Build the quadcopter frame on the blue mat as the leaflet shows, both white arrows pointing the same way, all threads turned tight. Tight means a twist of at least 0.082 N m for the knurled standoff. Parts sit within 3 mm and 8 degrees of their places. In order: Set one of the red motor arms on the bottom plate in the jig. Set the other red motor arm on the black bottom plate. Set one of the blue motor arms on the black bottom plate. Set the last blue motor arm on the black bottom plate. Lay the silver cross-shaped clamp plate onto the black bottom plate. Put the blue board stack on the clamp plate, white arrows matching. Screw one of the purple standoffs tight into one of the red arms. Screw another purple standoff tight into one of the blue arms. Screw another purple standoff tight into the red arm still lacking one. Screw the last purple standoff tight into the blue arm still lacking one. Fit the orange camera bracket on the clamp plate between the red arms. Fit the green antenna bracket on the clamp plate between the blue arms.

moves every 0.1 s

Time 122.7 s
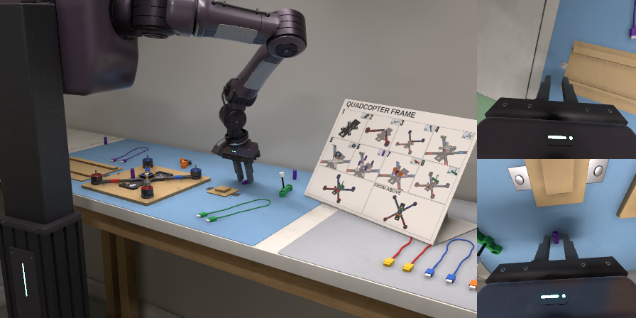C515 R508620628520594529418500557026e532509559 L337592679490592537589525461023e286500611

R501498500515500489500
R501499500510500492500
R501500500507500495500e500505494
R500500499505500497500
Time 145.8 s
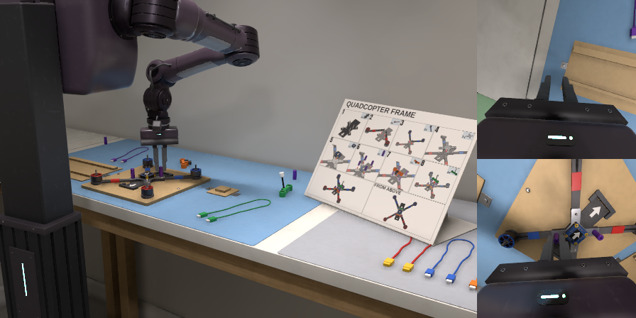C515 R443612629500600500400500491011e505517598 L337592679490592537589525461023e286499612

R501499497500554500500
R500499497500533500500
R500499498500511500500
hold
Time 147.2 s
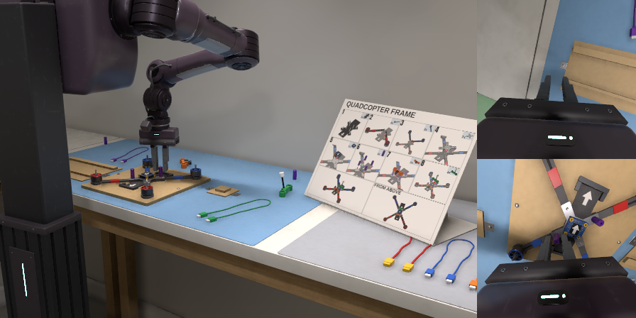C515 R443612628500600500400500506020e505519597 L337592679490592537589525461023e286499612

R499499498500443500500
R500499498500442500500
R500499498500442500500e497483508
R500499499501442500500
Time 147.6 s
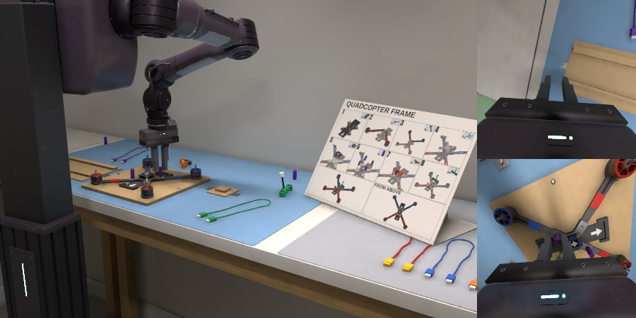C515 R443612628500600500431500428020e504512601 L337592679490592537589525461023e286499612

R501500498500442500500
R501500498500443500500e494483508
R501499499500443500500
R500499499500442500500
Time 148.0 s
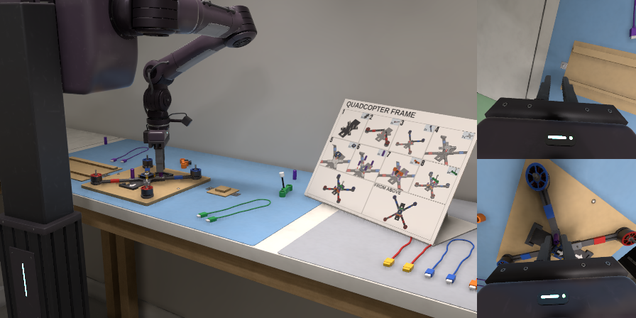C515 R443612628500600500512500401020e502504604 L337592679490592537589525461023e286499612

R500499498500442500500e492481508
R501499498500442500500
R501499499500442500500
R501499499500443500500e493488505
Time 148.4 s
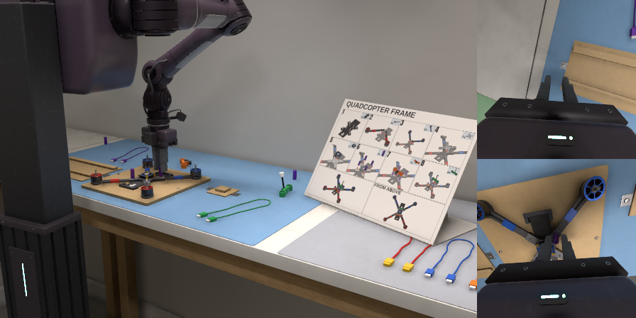C515 R443612628500600500584500446020e498497607 L337592679490592537589525461023e286499612

R501499499501443500500e494492504
R501500499501442500500e497496502
R501499499500442500500e501502500
R500500498500443500500e501502500
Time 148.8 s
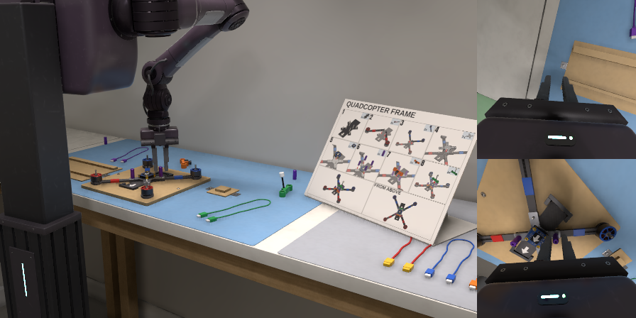C515 R443612628500600500595500530020e497495608 L337592679490592537589525461023e286499612

R501500499500442500500e499500501
R501499499500442500500e499502501
R500499499500442500500e499499501
R500499499500442500500e499499501
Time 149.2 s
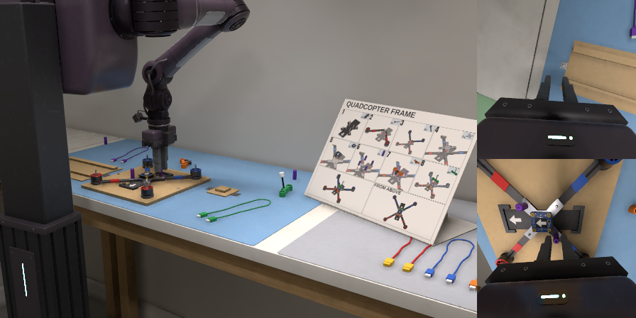C515 R443612628500600500538500593020e497494608 L337592679490592537589525461023e286499612

R500500499500442500500e499501501
R500500499500456500481e502503499
R501499499500479500500
hold
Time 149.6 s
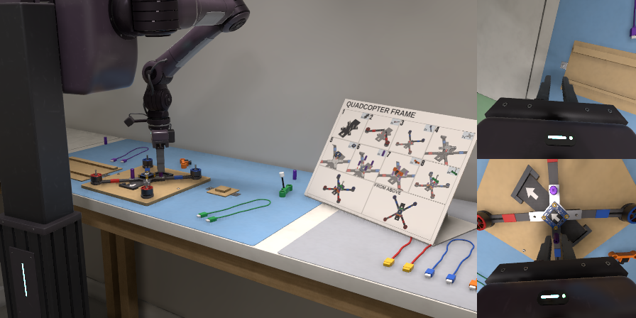C515 R443612628500600500477500597020e497495608 L337592679490592537589525461023e286499612

hold
hold
hold
R500499499500513500500
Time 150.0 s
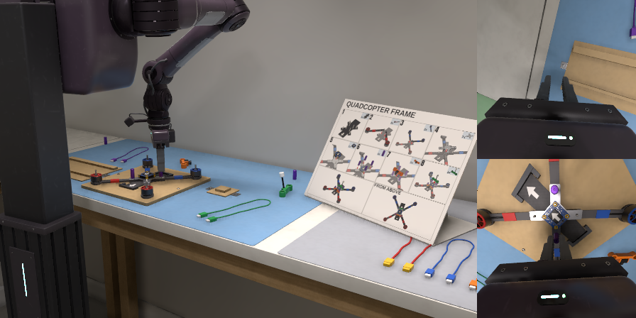C515 R443612628500600500476500597011e497495608 L337592679490592537589525461023e286499612

R500500499500536500500
R500500498501552500500
R500500498501557500500
R500499498500558500500
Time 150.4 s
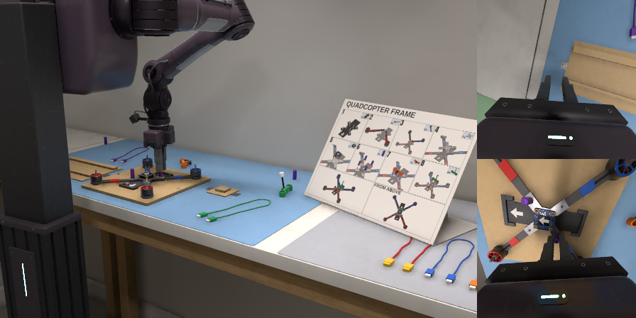C515 R443612628500600500533500594011e501502605 L337592679490592537589525461023e286499612

R500499499500558500500
R500500499500558500500
R500500499500558500500e504515494
R501499498501557500500
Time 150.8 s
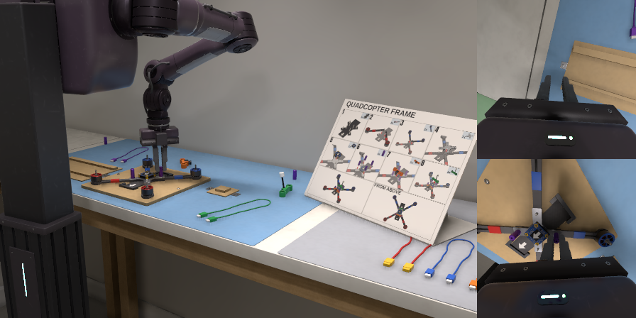C515 R443612628500600500597500524011e503509602 L337592679490592537589525461023e286499612

R501499499501557500500
R501499499500558500500
R501500499500558500500e502513494
R501500499500558500500e500503499
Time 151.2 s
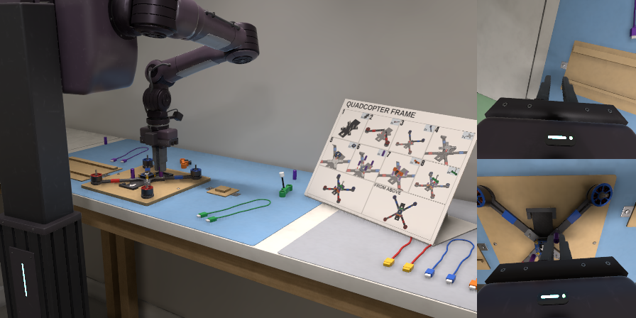C515 R443612628500600500581500441011e505516599 L337592679490592537589525461023e286499612

R501499499500558500500e500501500
R501499499500558500500e498499502
R501499498500558500500e500501500
R501499498500557500500e499499501
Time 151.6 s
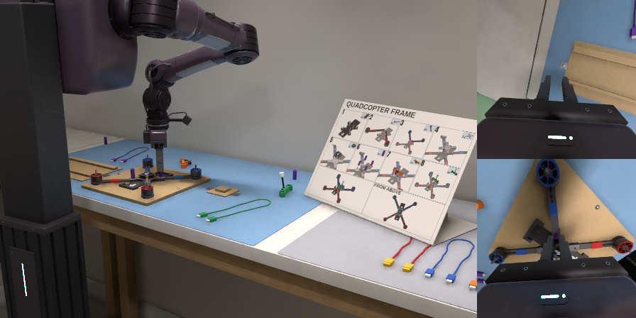C515 R443612628500600500505500400011e505517599 L337592679490592537589525461023e286499612

R501499498500557500500e500501500
R501499498500558500500e499499501
R501499498500558500500e500498501
R501500497500557500500e499497502
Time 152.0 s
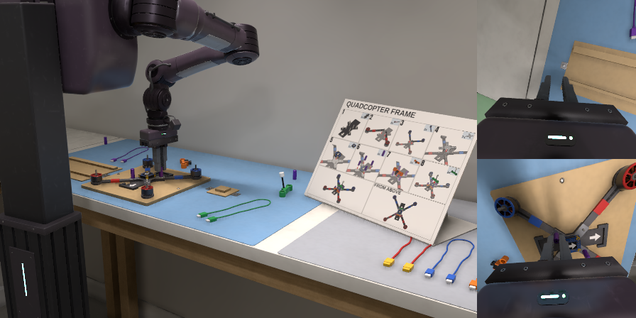C515 R443612629500600500426500432011e505517599 L337592679490592537589525461023e286499612

R501499497500557500500
R501499497500558500500
R501500497500558500500e500513494
R501500497500544500510
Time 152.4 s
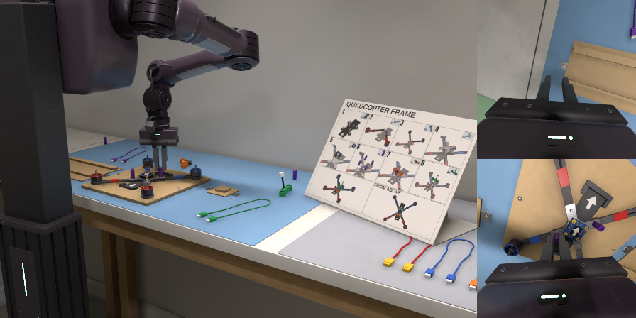C515 R443612629500600500401500513011e505520597 L337592679490592537589525461023e286499612

R500499498500521500509
hold
hold
hold
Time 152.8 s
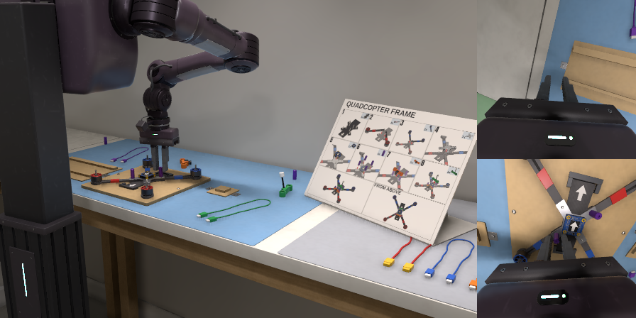C515 R443612629500600500405500532020e505522596 L337592679490592537589525461023e286499612

hold
R501500499500487500500
R500500498500464500500
R500499498500448500500e500486507
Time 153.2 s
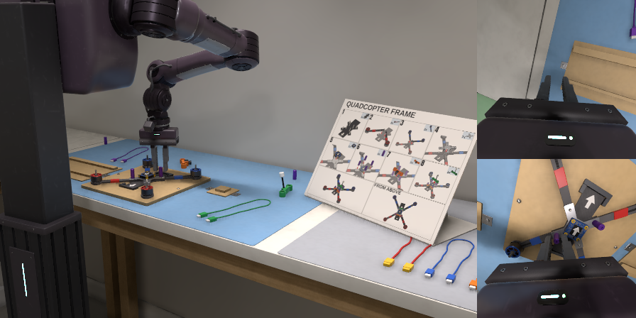C515 R443612628500600500400500496020e505520597 L337592679490592537589525461023e286499612

R500499498500443500500
R500499499500442500500
R500500498500442500500e497482509
R500499498500442500500
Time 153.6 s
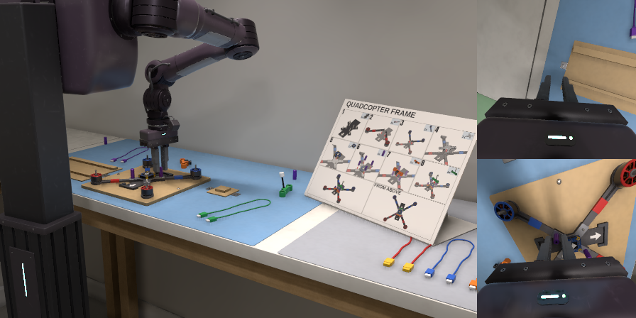C515 R443612628500600500431500428020e504513600 L337592679490592537589525461023e286499612

R500499498500442500500
R500499498500442500500
R501499499500442500500e495481508
R501500499500442500500
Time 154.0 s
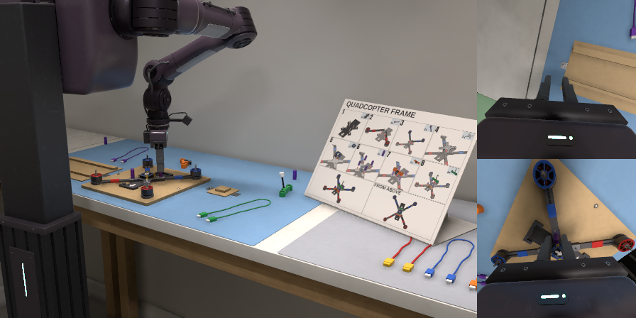C515 R443612628500600500523500403020e502506604 L337592679490592537589525461023e286499612

R500500498500442500500
R500499498500442500500e492480508
R501499499501443500500
R501499499500443500500
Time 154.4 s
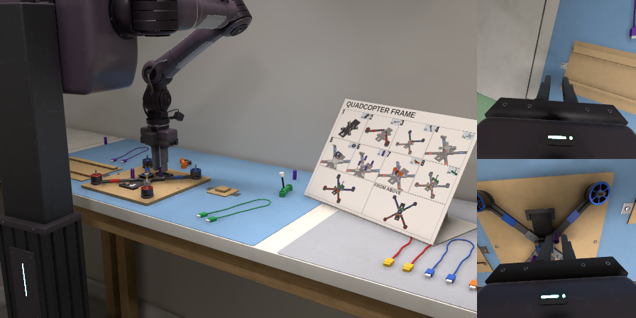C515 R443612628500600500589500455020e498498607 L337592679490592537589525461023e286499612

R501499499500442500500e493489505
R501499499500442500500e498497502
R501500499500442500500e499500501
R501500499500443500500e501501500
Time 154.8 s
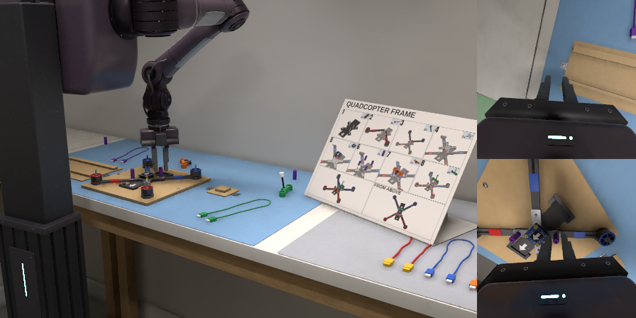C515 R443612628500600500591500541020e497495608 L337592679490592537589525461023e286499612

R501499499500443500500e501501500
R501499499500442500500e499498501
R500500499500442500500e499499501
R500500499500442500500e499501501
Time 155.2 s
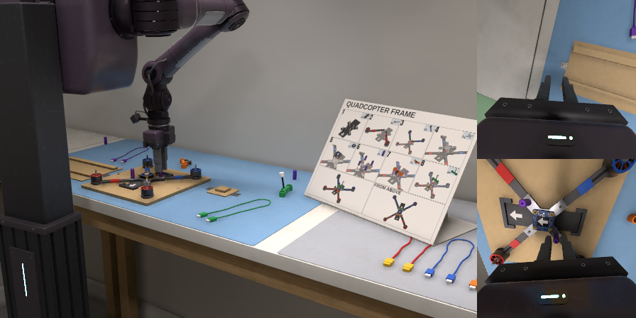C515 R443612628500600500528500596020e497495608 L337592679490592537589525461023e286499612

R500499499500443500500e499500501
R501499499500455500481e499500501
R501500499500478500500
hold
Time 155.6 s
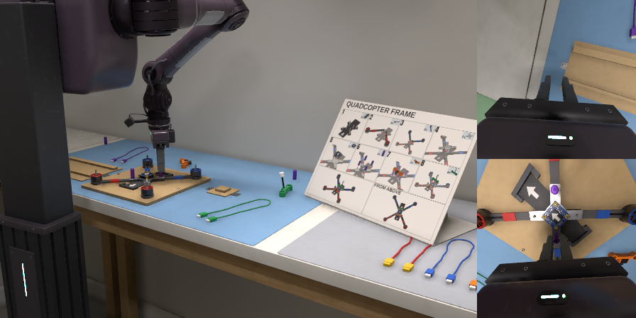C515 R443612628500600500476500597011e496495608 L337592679490592537589525461023e286499612

R500499499
hold
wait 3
R500499498500525501500
R500499498500549501500
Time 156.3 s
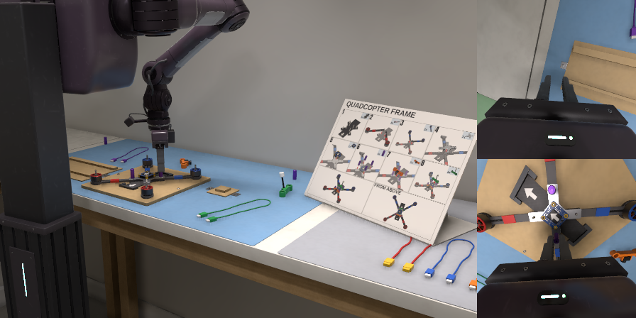C515 R443612628500600500491500600011e497496608 L337592679490592537589525461023e286499612

R501499498500557500500
R501499498500557500500
R500499498500557500500
R500499499500558500500
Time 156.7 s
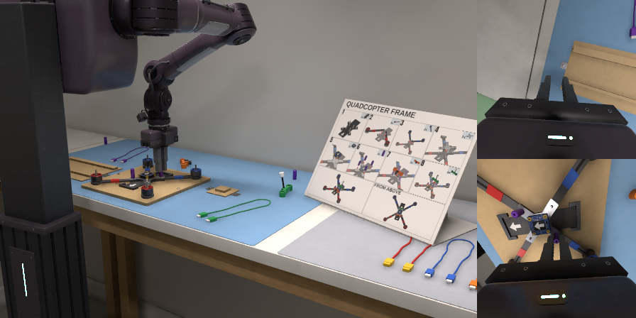C515 R443612628500600500570500571011e502505604 L337592679490592537589525461023e286499612

R500499499501558500500
R500499499501558500500
R500499499500558500500e503515494
R501499499500558500500
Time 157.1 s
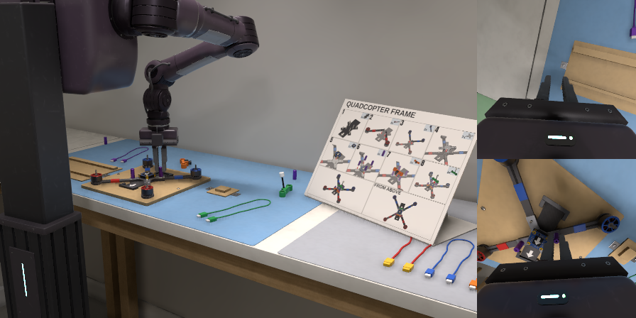C515 R443612628500600500600500491011e504512601 L337592679490592537589525461023e286499612

R501499499500558500500
R501499499500557500500e501507497
R501499499500558500500e500501500
R501499498500558500500e499499501
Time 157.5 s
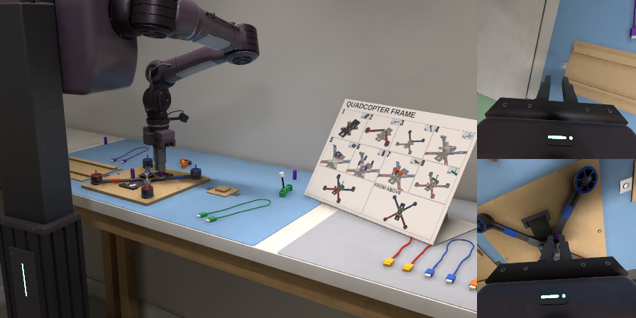C515 R443612628500600500557500418011e505516599 L337592679490592537589525461023e286500612

R501499498500558500500e500500500
R501499498500557500500e499499501
R501499498500557500500e499500501
R501499498500558500500e499497502
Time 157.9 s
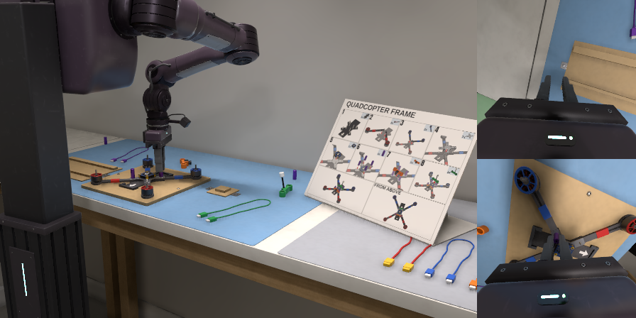C515 R443612629500600500473500404011e505517599 L337592679490592537589525461023e286499612

R501499498500558500500e499500501
R501499498500557500500e500499501
R501499497500557500500e500502500
R501499497500558500500
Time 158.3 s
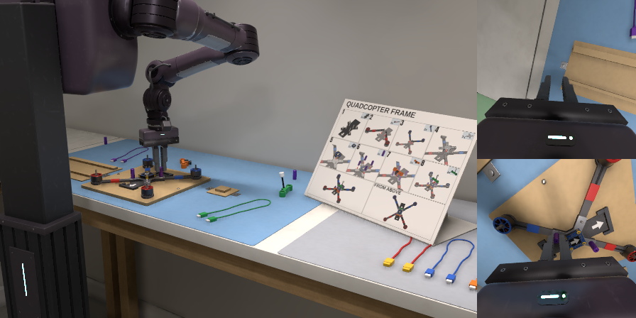C515 R443612629500600500409500459011e505517599 L337592679490592537589525461023e286500612

R501499497500558500500
R501499497500553501510e500511494
R500499497500533501509
R500499498500512500500
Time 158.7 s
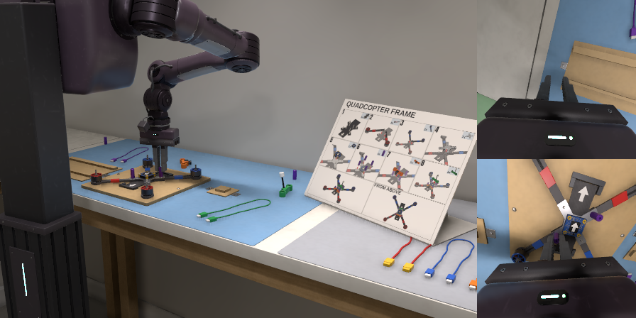C515 R443612629500600500404500527011e506522596 L337592679490592537589525461023e286499612

hold
hold
hold
R500500498500495500500
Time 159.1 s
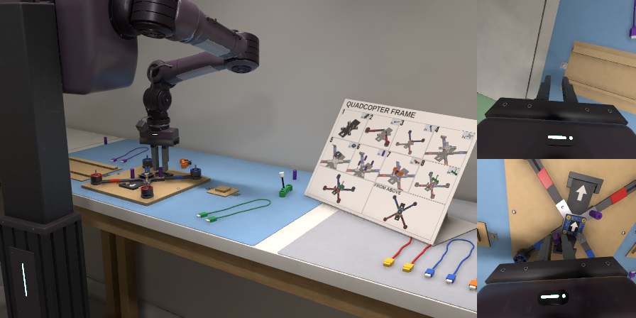C515 R443612629500600500405500532020e506522596 L337592679490592537589525461023e286499612

R500500498500475500500
R500499499500454500500
R500499499500445500500e498486508
R500500498500443500500
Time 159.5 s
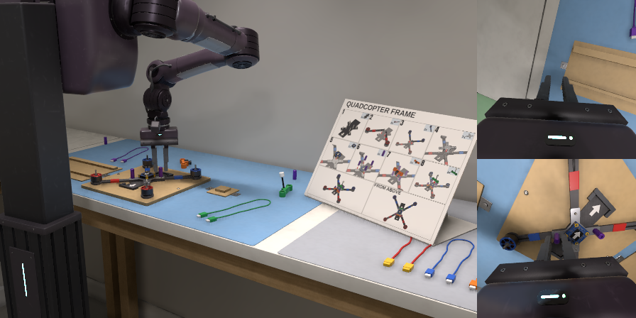C515 R443612629500600500403500475020e505518598 L337592679490592537589525461023e286499612

R500500498500442500500e497483509
R500499498500442500500
R500499498500442500500
R500499498500442500500e495484508
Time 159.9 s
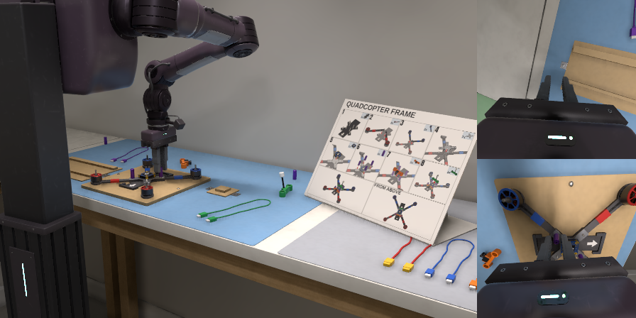C515 R443612628500600500458500409020e504511601 L337592679490592537589525461023e286499612

R501499498500442500500
R501499498500442500500e493480509
R501500499500442500500
R501499499501443500500
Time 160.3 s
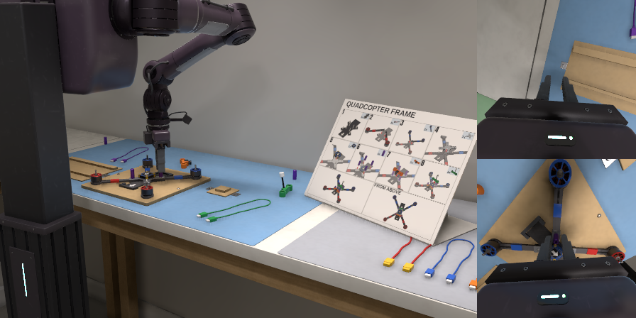C515 R443612628500600500533500406020e501503605 L337592679490592537589525461023e286499612

R500499498501443500500
R501499498500443500500e489479509
R501500499500442500500e490484508
R501499499500442500500e494492504
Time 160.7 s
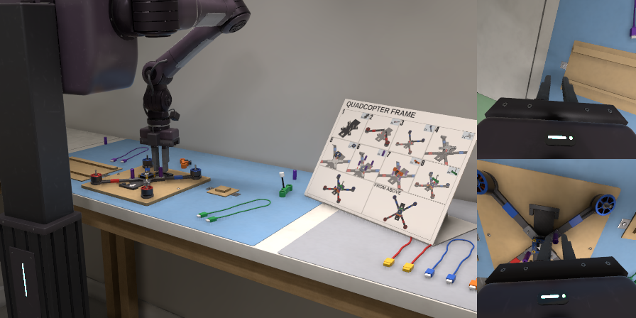C515 R443612628500600500597500476020e497495608 L337592679490592537589525461023e286500612

R500499499500442500500e499499501
R501500499500442500500e501503500
R501500499500442500500e499501501
R501499499500443500500e499499501
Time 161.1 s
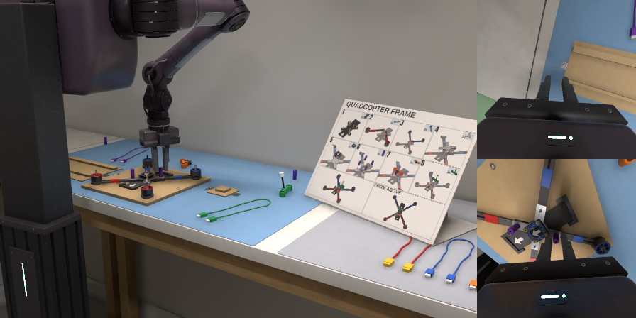C515 R443612628500600500581500559020e497495608 L337592679490592537589525461023e286500612

R500499499500443500500e499499501
R500499499500442500500e499499501
R500499499500442500500e499501501
R500500499500446500481e501502500
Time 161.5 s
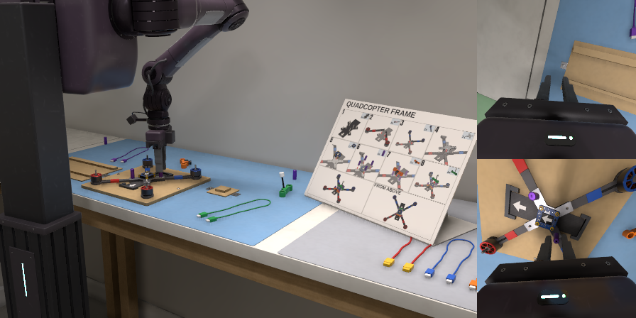C515 R443612628500600500506500600020e496495608 L337592679490592537589525461023e286499612

R501500499500467500500
R501499499500489500500
hold
hold
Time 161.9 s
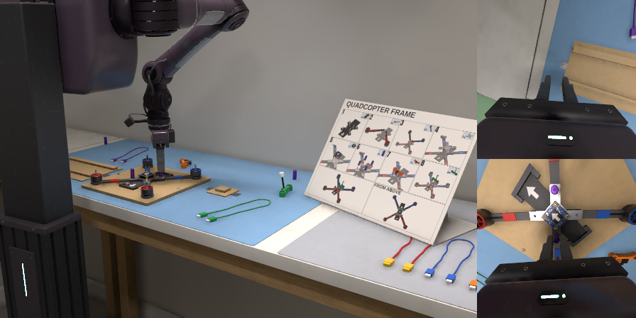C515 R443612628500600500476500597011e496495608 L337592679490592537589525461023e286499612

hold
R500500499501504500500
R500500499501523500500
R500500499500544500500
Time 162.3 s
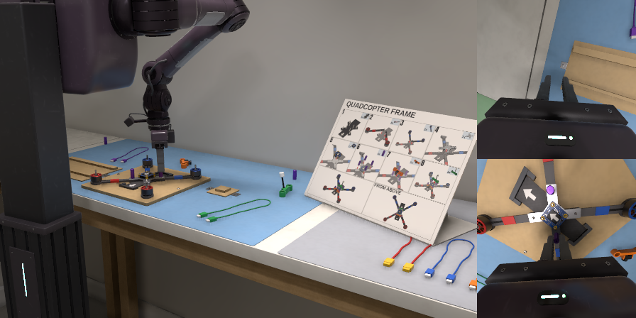C515 R443612628500600500491500600011e497496608 L337592679490592537589525461023e286499612

R501500499500554501500
R501500498501556501500
R500500498500556500500
R500500498500556500500
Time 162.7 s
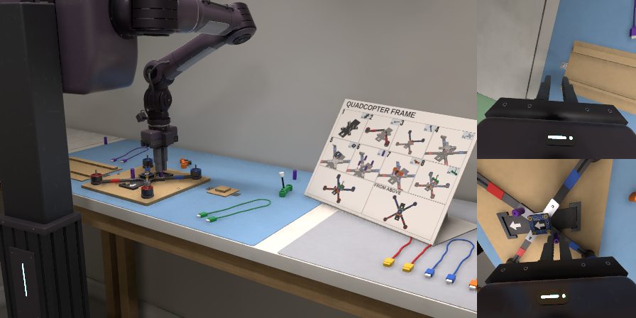C515 R443612628500600500568500573011e502504604 L337592679490592537589525461023e286499612

R500500499500556500500
R500500499500556500500
R500500499501555500500
R501500499501556500500e503513494
